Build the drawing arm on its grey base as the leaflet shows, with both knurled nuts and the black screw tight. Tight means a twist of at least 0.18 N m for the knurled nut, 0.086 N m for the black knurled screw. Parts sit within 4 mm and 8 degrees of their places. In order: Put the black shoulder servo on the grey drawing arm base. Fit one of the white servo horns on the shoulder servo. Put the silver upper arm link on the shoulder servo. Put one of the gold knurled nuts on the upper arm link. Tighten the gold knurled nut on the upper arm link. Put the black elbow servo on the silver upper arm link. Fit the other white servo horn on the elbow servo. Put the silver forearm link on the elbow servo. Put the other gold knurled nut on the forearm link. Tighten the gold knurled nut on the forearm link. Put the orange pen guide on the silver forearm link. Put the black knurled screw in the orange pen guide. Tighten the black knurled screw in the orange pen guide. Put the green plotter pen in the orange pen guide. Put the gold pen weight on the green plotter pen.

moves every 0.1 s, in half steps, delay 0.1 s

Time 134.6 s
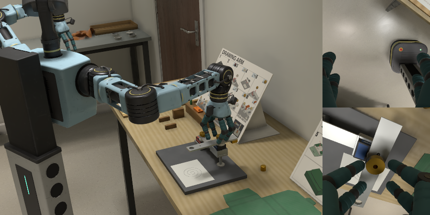C524 R534671572495600492588501452032t518476631i519524632m481523631r481477631e476619530 L365633759500600500577500437112t519566631i519434631m481434631r481566631e309586707

R517498493500366500500
R516498497500368500500e500500500
R518498501499368498500e500502500
R516498506500368500500e497506497
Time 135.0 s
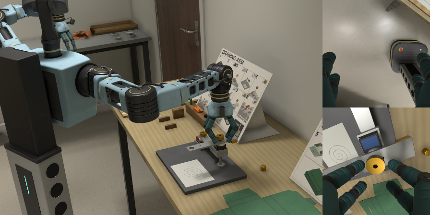C524 R537671572501600491598501522032t518476631i519524632m481523631r481477631e476618530 L365633759500600500577500437112t519566631i519434631m481434631r481566631e309586707

R515498509500368500500e497506497
R512500512500368500500
R510498513500368500500
R506498515500368500500
